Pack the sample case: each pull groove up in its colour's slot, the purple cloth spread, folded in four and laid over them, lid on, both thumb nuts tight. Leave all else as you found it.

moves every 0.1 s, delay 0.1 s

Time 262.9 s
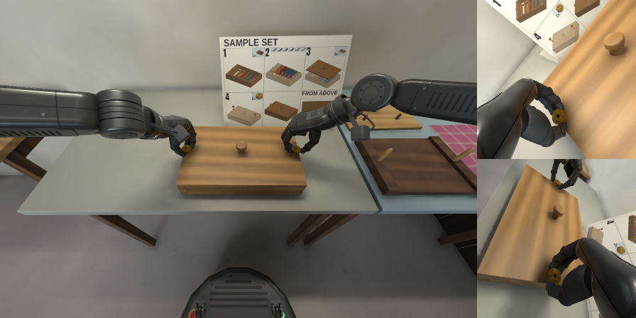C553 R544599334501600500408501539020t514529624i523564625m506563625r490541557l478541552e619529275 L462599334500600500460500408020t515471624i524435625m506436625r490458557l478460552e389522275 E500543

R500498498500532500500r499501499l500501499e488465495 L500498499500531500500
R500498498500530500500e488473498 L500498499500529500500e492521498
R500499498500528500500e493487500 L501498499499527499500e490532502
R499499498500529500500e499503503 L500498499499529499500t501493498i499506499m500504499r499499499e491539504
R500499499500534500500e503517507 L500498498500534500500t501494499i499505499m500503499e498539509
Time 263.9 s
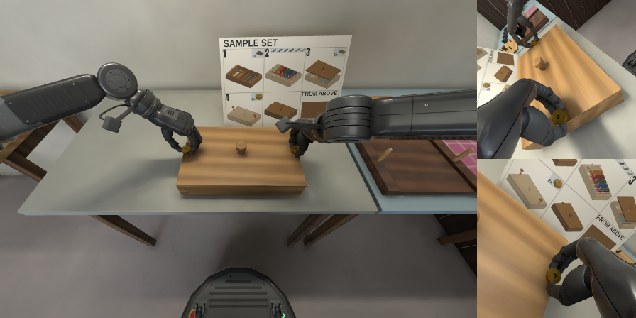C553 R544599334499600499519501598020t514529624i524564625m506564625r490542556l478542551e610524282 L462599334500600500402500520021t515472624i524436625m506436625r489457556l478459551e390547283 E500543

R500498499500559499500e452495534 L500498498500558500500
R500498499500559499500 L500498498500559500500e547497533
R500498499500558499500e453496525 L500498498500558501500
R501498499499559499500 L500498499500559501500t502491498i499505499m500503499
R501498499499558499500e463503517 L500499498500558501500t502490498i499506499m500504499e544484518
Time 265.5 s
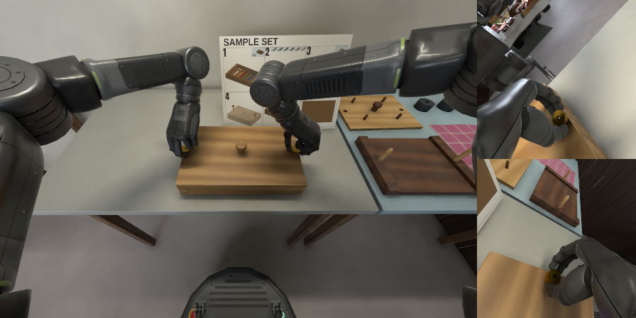C553 R544598334500600500599500487023t513527625i524564625m506565625r490543556l478542551e579521298 L462598333499600500514500599024t515474625i524435625m506436625r489457556l478459551e422538301 E500543

R500499499500445500500t500498500i500502500m500503500 L500500499501444500500t501502500i500497500m500497500
R500498498500445500500t500496500i500504500m500505500r500500501l500500501 L500499498500444499500t500503500i500496500m500496500e463499484
R500499498500461500500t501497500i500504500r500499502l500498504 L500499499500460499500
R500498499r500498506l500499503 L501497499500483499500t500501500m500498500r500502502l500501502
Rt501500500r500499504l501498505 Li500499500m500498500r500501504l501503503
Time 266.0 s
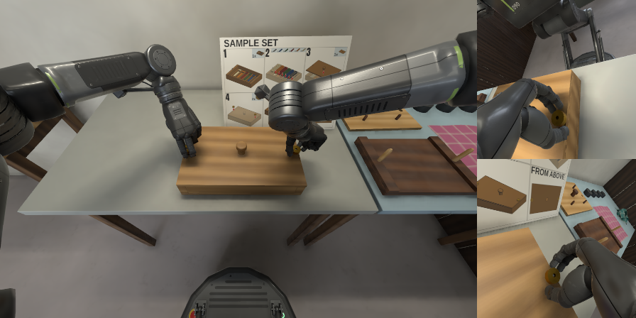C553 R544599334500600500584500555032t514523625i524569625m506570625r490542558l478541553e589517293 L462599334499600500446500584031t515477625i524431625m506432625r489457556l478459551e409538296 E500543

R501499500500500500500i500501501l500500503 Li500499500r501503504l501502505
Rr500500502l500500503 Lr500501505
Rt501500500 L500499499r500500504
Rt501506500i500495500m500495500r500499504l501499503 Lt500494500i500505500m501504501r500500505l500500504
R500499499i500493500
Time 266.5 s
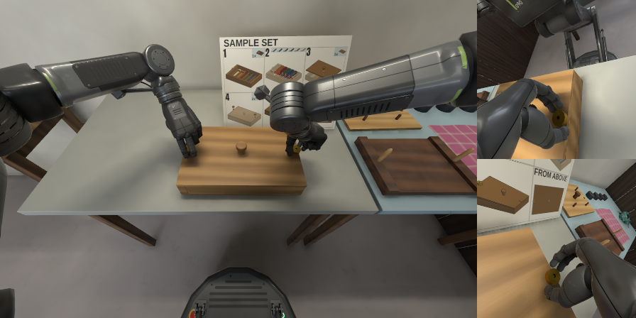C553 R544598334500600500583500555032t515523625i524570626m506570625r490541563l478540558e589517293 L462598334500600500445500584032t515477625i524430625m506430625r490459563l478461557e409538295 E500543

R500499500500501500500t500505500i500493500m500495500 Lt500495500i500505500m500505500
Rm500495500 Lt499500500i500505500m500506500
R500499499t500500499i499499499m500495500 Li500505500m500506500
Rt501506499i499494499m500498499 L500499499500501500500t500494498i500502499m500502499
R500499499500501500500t502520494i498488496m500493496r500500498l501500498 Lt502479494i499507497m499507496r500500498l501500498
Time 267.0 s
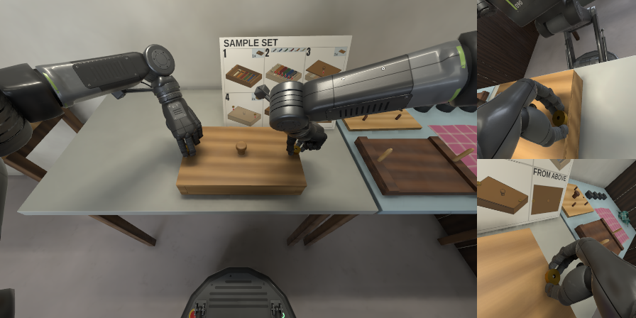C553 R544598334500600500584500555022t515527624i524564626m506564626r490540566l478539560e589517293 L462598334500600500446500584022t515474625i524437626m507437626r490460566l478461560e409538296 E500543

Rt503527491i498484495m500489495r500500497 Lt504467488i498513495m499512493r500500497
Rr500500497l501500497 Lt504465485i497517494m499516492r500500497l501499497
Rt503526491i497485495r500500497 Lr500500497
Rm499489495r500500497l501500497 L500498498500501500500i497518494r500500497l501500497
R500499499r500500497 Lr500500497l500500498
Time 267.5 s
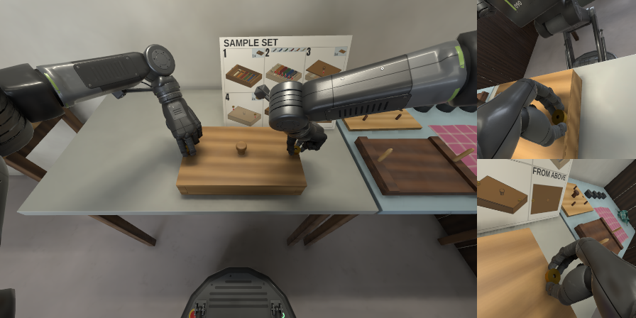C553 R544599334500600500584500554018t515529624i524563626m506563625r490540562l479539556e589517293 L462599334500600500446500584018t514470624i524437625m506437625r490460562l479460556e409539296 E500543

Lt506467486r500500497l500500498
Rr500501497l500500498 Li496517493r500499497l500500498
hold
R500499499500502500500 L501499498500501500500r500499498l500499498
R500499499500511500500r500501498l500501498 L501499498500510500500
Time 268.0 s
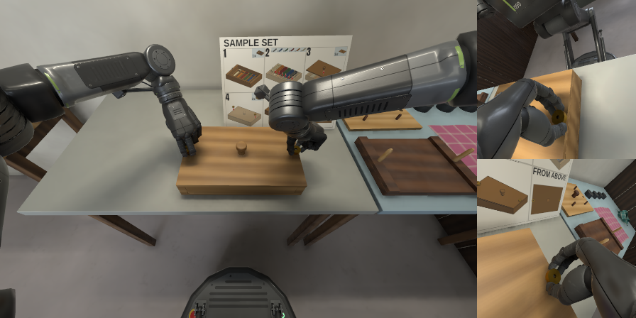C553 R544599334500600500584500554018t514529624i524563626m505562625r490541558l479539553e589517293 L462599334500600499447500585018t514470624i524437625m505437625r490459558l479460553e409539295 E500543

R500499499500522500500e486502507 L501499498500521500500
R501499498500529500500 L501499498500529500500t505466485m500515493r499499499l500499499
R501499498500529500500t507529489i497484494m500488495r499502499l500501499 L500498498500530500500
R501499498500520500500t509532487i496482493m500486494 L500498498500521500500
R500498498500509500500t511534485i496481492m500486493l500501500 Lt501466485i497518493r500498499
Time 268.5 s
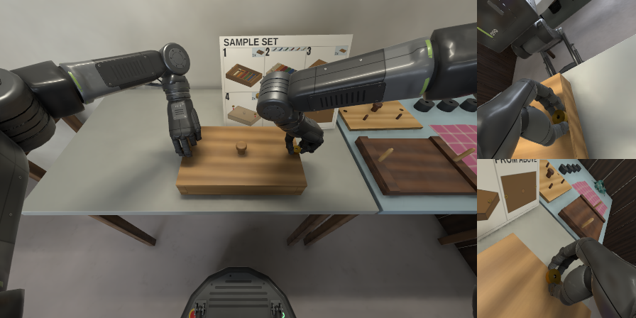C553 R544598334500600500599500516017t509530624i524562626m505562625r490543556l478541551e582519296 L462598333500600500484500599017t518470624i524437625m505439624r490458556l478459551e417539299 E500543

hold
Rt513534485
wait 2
R500498498500501500500t514534485 L499498498500501500500t499467485m500513494
R500498498500502500500 L499498498500502500500
R500498499500502500500 L500498498500503500500
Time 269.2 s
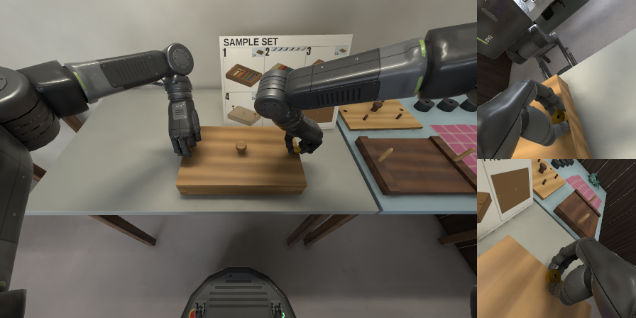C553 R544598334500600500599500514017t510531624i524562626m506562624r490543556l478542551e582519296 L462598333500600500487500599017t517470624i524438625m505438625r490457556l478459551e417539299 E500543

R500498499500502500500t514534485i496480492 L500499498e505496501
R500498499500502500500 L500499498500502501500e504497500
R500499499500503500500 L500498498500502501500
Rt515534485 L500498498500502500500
R500498499500502500500 L500498498500502500500
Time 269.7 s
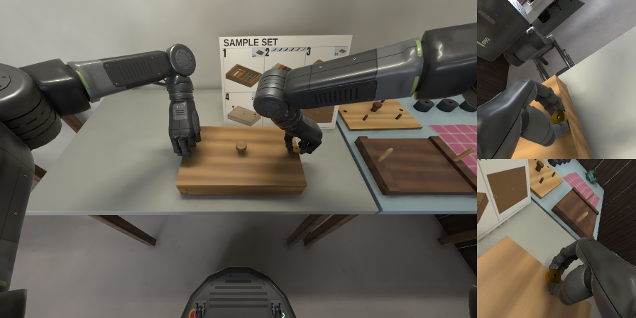C553 R544598334500600500599500510017t510530624i522562626m505562624r490543556l478542551e581520297 L462598334499600500490500600017t517470624i524438625m505438625r490457556l478459551e418538299 E500543

Lt499467485m501514493
hold
hold
R500499499500499500500t509520493i499488496m500492497 L500498498500498500500t499481494i498510497m500508497
R500499499500496500500t501502500i500499500m500499500 L500498498500495500500t500498500i500501500m499501500
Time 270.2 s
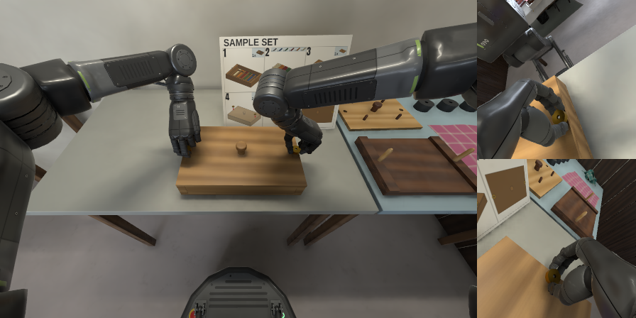C553 R544598334500600500599500510017t511530624i522563626m505562624r490543556l478542551e581520297 L462598334499600500491500600017t517470624i525438625m506438625r490457556l478459551e418538300 E500543

R500499499500486500500t500499500i500501500m500501500 L500499498500485500500t500501500i500499500m499499500
R500499499500475500500t500499500i499501500m500501500e510492493 L500499498501475500500i500498500m500499500
R500499499500468500500t500499500i499502500m500502500 L500499499500468500500t501500499i499498499m500498499
R500498499500469500500t500498500i499502500m500503500 L499498499500469499500t501501500i500497500m500497500e478499490
R500499499500479501500t502494500i500506499m500508500r500499502l501499502 L499499499500479499500t501504499i500495500m500494500r500501502l500501502
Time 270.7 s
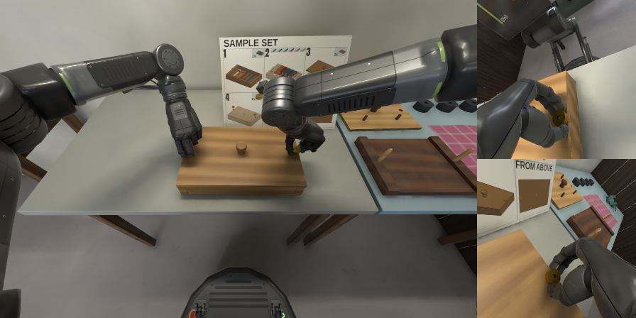C553 R544599334500600500590500544023t511527624i522566626m505565625r490543556l478542551e585517295 L462599334499600500457500590024t516474624i524435625m505436625r490457556l478459551e413539298 E500543

Rt503494500i501506499m501509500r500498506l500499503 Lt499504500m501495501r500502506l501503503
Rt503497500i501503499m501504500r500499504l501497504 L501499499500498500500t499502500i499497500r500501504l501502505
Rt502500500i501500500m500499500r501497504l501499505 Lr500503504
Rm500498500r501498504 Lt499499500r500502504
Rt501501500l500500503 Ll500500502
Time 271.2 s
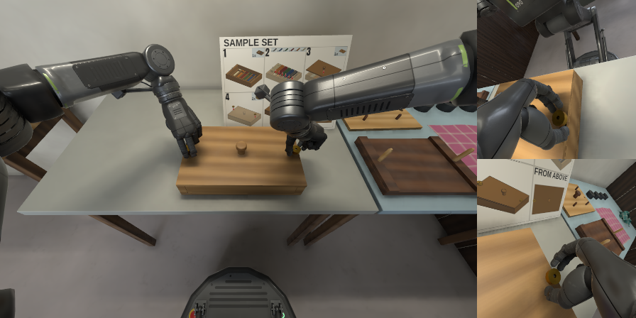C553 R544598334499600500584501555034t514522624i523571625m506571625r491539563l479539557e589517293 L462598333500600499445500584032t516477624i524430625m506430626r490460562l479461556e409539295 E500543

Rt501505500i500496500m500496500r499501504l500500502 Lt499495500i500504500m501505500r500499504l500500503
Ri500495500
Rt500504500i500495500m500496500 Lt500496500i500504500m500506499
R500499499501501500500t500504500i500495500m500496500 L500499499500501500500t500501500i500504500m500506499
Rt500504500i500495500m500496500 Li500504500m500501500
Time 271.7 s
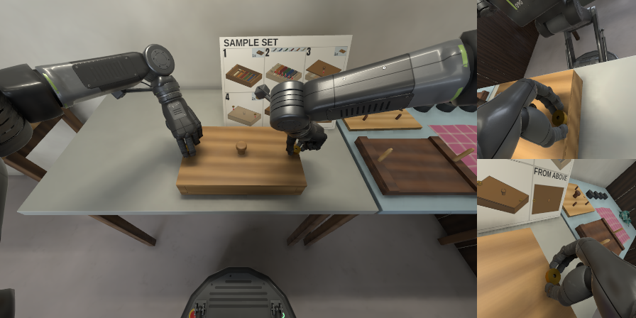C553 R544598334499600500584501555024t515527624i523566626m506566625r490540566l479539559e589517293 L462598334500600500445500584024t515474624i524434625m506435625r490459566l478461559e408539295 E500543

Rt500499500i500499500m500498500 Li500504500
Rt501512497i499494498m500495498r500500498l500500499 Li500504500
R500499499500501500500t502525491i498488495m500489495r500500497l500500497 L500499500500501500500t500499500i499500500m500501500
Rt504534485i498483493m499485492l501500497 Lt501487497i499505498m499507497r500500498l501500499
Rm499485493r500500497 Lt502479494i498509497m499511496r500500497l501500497
Ri497483494m499484493r500500497l501501498 Lt501483495i499509497m499509496r500500497
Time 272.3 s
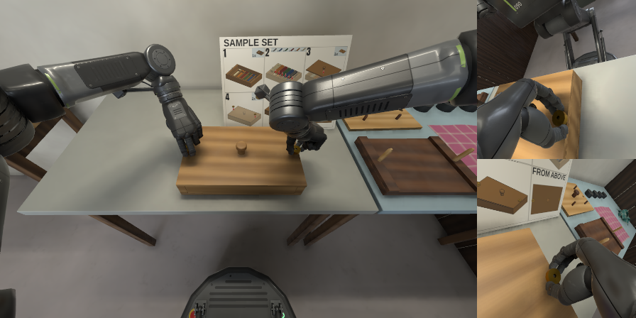C553 R544599334499600500584500554018t515530624i524563625m506564624r490540564l478539557e588517293 L462598334500600499447501585021t515473624i523437625m506436626r490459566l479461559e409539296 E500543

Rt503532486m500485494l501501498 Lt501481495i499510497m500511496r500500497l501500497
Rr500500497l500500498 Lt502478493i498512496m500512495r500500497
Rt503529488i497484494m500487494l500500498 Lr500500497l500500498
Rt502522492i498487496m500490496r500501497l500500498 Lr500500497l500500498
R501498499500502500500r500501497l500501498 L500499499501502500500l500499498
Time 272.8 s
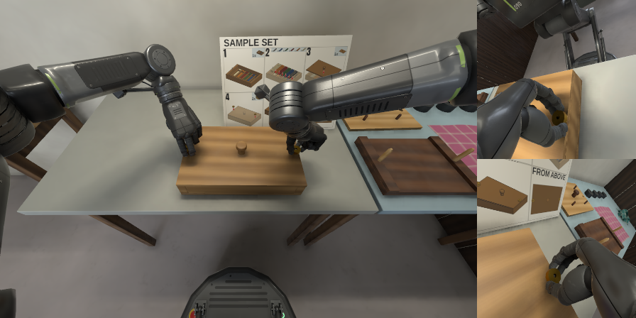C553 R544598334500600500584500553018t515531624i523563625m505564624r490540559l479540553e588517293 L462598334500600499447501585019t516471624i523438625m507437625r490460560l479461554e409539296 E500543

R501498499500512500500l500501498 L500499499501512500500t501477492m499513495r500499497l500499498
R501499499500523500500r500501498 L500498499500523500500
R501499499500529500500t503526490i498486495m501489495l500501499 L501499499500529500500t501474490i498513495m499514493l500499499e523500510
R501499499499529500500t505528489i497485495m500488495r500502499 L501499499500529500500t501471488i498515494m499515492r499499499l500499499
R501498498499520500500t508531487i497485494m500486494 L500498499500519501500t501469487i498517493m500516492
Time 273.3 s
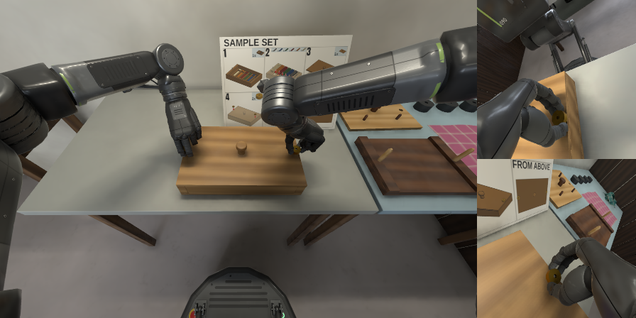C553 R544599334499600501595500531018t512530624i525562625m506564624r490541556l478541551e585518295 L462599334500600500469501595018t517471624i523438625m506438625r490459557l479460552e414539298 E500543

Rt510532486i496485494m499484493 L500498499500508501500r500499499l500499499
Rt512532486i496485494 Lr500499499
Lt499470487
hold
Rt514533486
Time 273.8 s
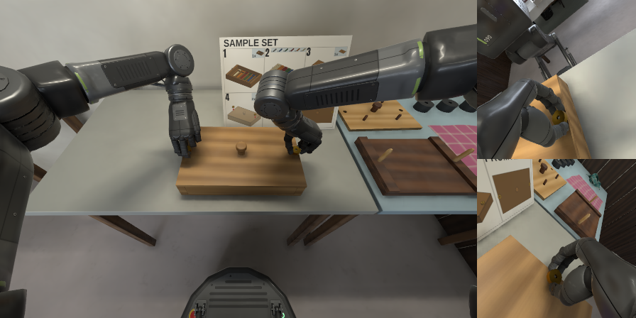C553 R544599334499600500599500515017t509531623i524561625m505564625r490543556l478542551e582520296 L462599334500600500486500599018t517471624i524439625m507438625r490457556l478458551e417539299 E500543

R501498498500501500500
R501499498500502500500 L500498498500501500500
L500498498500502500500
R501498498500503500500t515533485i496484494 L500498499500502500500
L500498499500502500500
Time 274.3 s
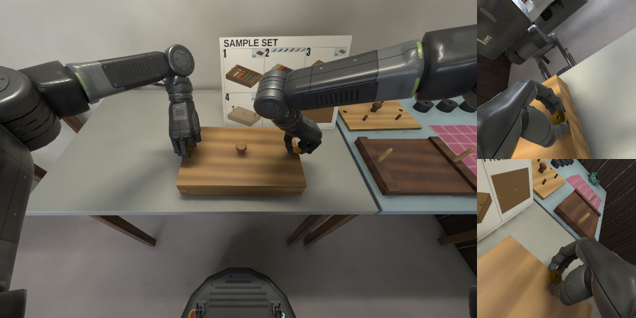C553 R544599334500600500599500514017t510531624i524561625m505564625r490543556l478542551e582520297 L462599333500600500488500599018t517471624i524439625m507438625r490457556l478458551e418539299 E500543

R501499498500503500500 L500498499500502500500t498469487i497515494m498515493
L500498498500502500500
R501499498500503500500 L500498498500502500500
L500498498501502500500
Rt515533485i497483493
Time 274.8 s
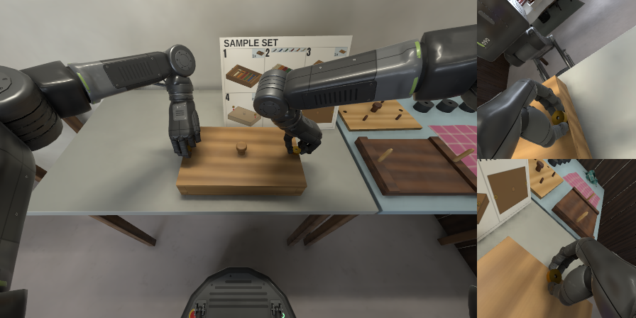C553 R544599334500600500600500510017t512531624i524562625m505564625r490543556l478542551e582520297 L462599334500600500490500600018t517471624i523439625m505438625r490457556l478458551e418539299 E500543

L501498499500501500500
Lt497469487i498516494
hold
Lt497476491i498512496m500512495
L501498498500499500500t499492498i499504499m500504499
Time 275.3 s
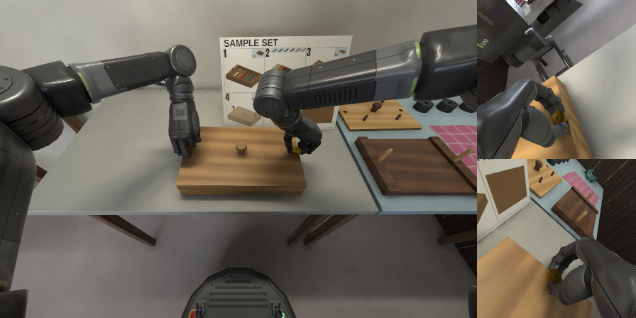C553 R544599334500600500600500510017t514530624i524562625m505564625r490543556l478542551e582520297 L462599334500600500491500600018t517471624i524438625m505438625r490457556l478458551e418539300 E500543

L501498498500495500500t500501500i500499500m500499500
L500499498500485500500t500501500i500499500e492499497
L500499499500475500500t500501500i500498500m500498500
L500499499500468500500t500501500i500498500m500498500
L500498499500469500500t500504500i500495500m500494500r500501501l500501501
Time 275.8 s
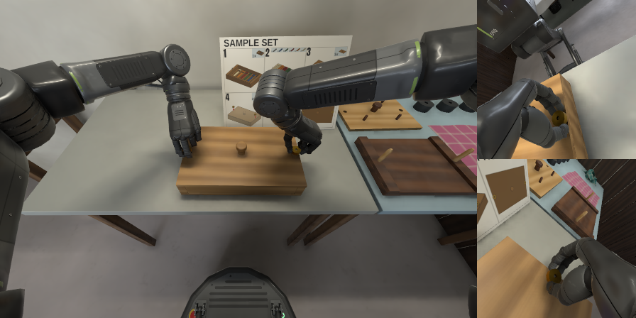C553 R544599334500600500599500510017t514530624i524562625m505563624r490543556l478542551e582520297 L462599333500600499467500595023t517474624i523436625m505435625r490457556l478458551e413539297 E500543

L500498499500479500500t499503500i500495500m501495500r500503503e486498493
Li500496500r500502506l501502505
L501499499l501501503
Lt499500500i500499500r500500503l501501505
Lr500500502l500501504
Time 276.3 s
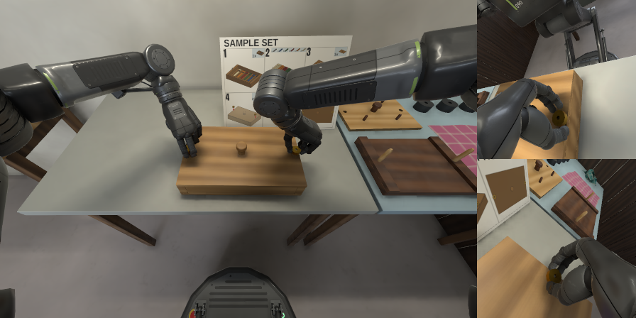C553 R544599334500600500599500510017t514530624i524562625m505563624r490543556l478542551e582520297 L462598334500600499446501584032t516477624i524431625m506430625r490460562l479460555e409539295 E500543

Lt499495500i500504500m500505500r500500504l500501504
Rt513534484i496482493
Li500504500m500505500
Lt500501500i500504500m500505500
L500499499501501500500i500504500m500501500
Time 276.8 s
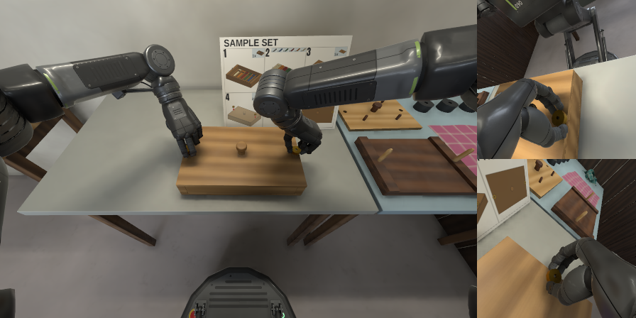C553 R544599334500600500599500510017t515530624i524562625m505564624r490543556l478542551e582520297 L462599334500600499446501584024t515473624i524434625m506434626r490460566l478461559e409539295 E500543

Li500505500
Lt501494499i500502499m500504498
Lt502481495i499508497m500511496r500499498l501499498
L501499499500501500500t503469489i498514495m500517493r500500497
Lt502475491i498512496m500514494r500500497l501500497
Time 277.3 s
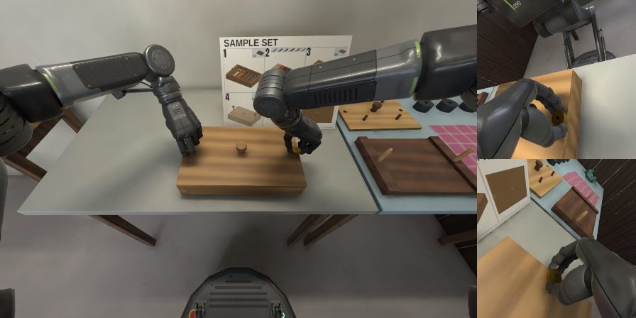C553 R544599334500600500599500510018t516530624i524562625m505563624r490543556l478542551e582520297 L462599334500600500447500585019t515471624i524438625m506436625r490459564l479460558e409539295 E500543

Lt502478493i498510497r500500497l500500498
L500498499m499512495r500500497l500500498
Lr500500497l501500498
Lt502478492r500500497l501499498
hold
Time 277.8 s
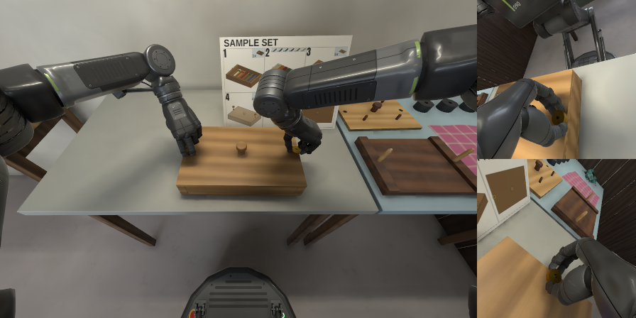C553 R544599334500600500599500510018t516530624i524562625m505563624r490543556l478542551e582520297 L462599334500600500447500585018t515471624i524438625m506437625r490460559l479460554e409539295 E500543

L500498499500502500500r500499497l500500498
L501498499500512500500
L501498499500522501500l500500498
L501499498500529501500t501477492i497511496m500514494r499499499l500499499
L500498498500529500500t500474490i497513495m500515493l500499499e521500509
L500498498500520500500t499471488i497515494m500516492r500498499l500499499
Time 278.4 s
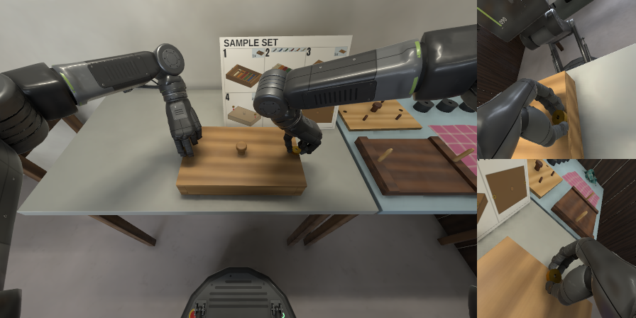C553 R544599334500600500599500510018t516530624i524562625m505563624r490543556l478542551e582520297 L462599334500600500469500595018t518470624i524438625m505437625r490459557l479460552e414539298 E500543

Lt497469486
Lt496469487
Lt495470487
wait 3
Lt494470487m500515493
hold
Lt493470487
hold
